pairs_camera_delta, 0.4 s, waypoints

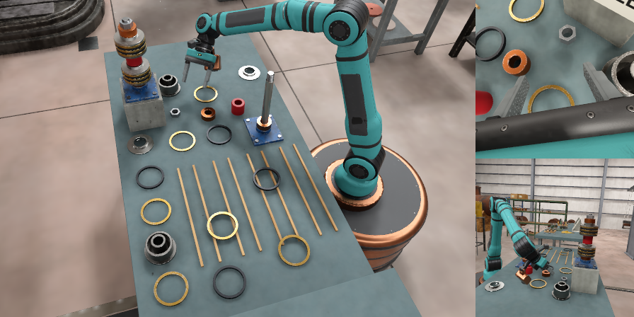R -173 -306 1531, -27 95 15, -93 -30 19, 80. Camera 1111, 4 -62 -79

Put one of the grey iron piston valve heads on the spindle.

position x=-116 y=-50 z=+29 rotation rx=-0.5 ry=+5.0 rz=+6.6
